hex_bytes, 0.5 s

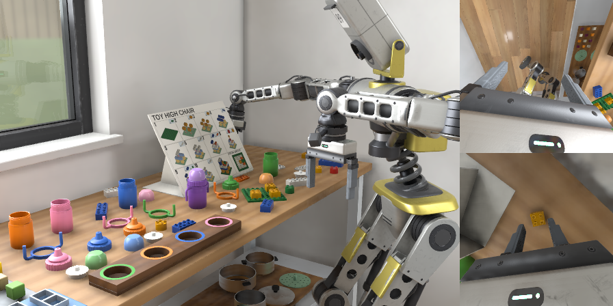R 2 483 2157, -17 98 -4, -23 0 97, 46. L 237 373 1202, 0 100 0, -64 0 77, 110. Base. Camera 545, 0 23 97, 100 0 0

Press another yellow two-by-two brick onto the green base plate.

7FC82899280080080094E800800800800800800000800800800
